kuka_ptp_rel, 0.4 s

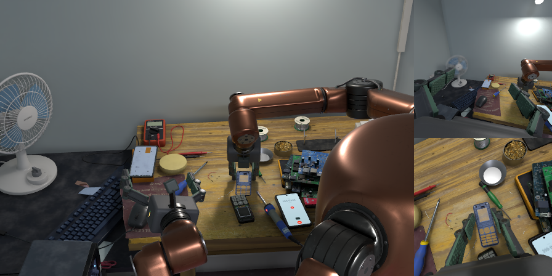R joints 64 43 -57 85 -133 95 101, 650 -216 25, 26 -32 -91, -78 -62 0, 46. L joints 2 45 20 133 -107 43 -26, 532 237 347, 84 -53 -7, -53 -81 -27, 138. Torso joints 340. Camera -336 994 1230, 56 -60 -57, -74 -67 -2

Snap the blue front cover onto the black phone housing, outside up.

R: PTP_REL {A1 -0.07, A2 0.07, A3 -0.01, A4 0.14, A5 -0.03, A6 -0.04, A7 0.06}
R: GRIP(38.4)
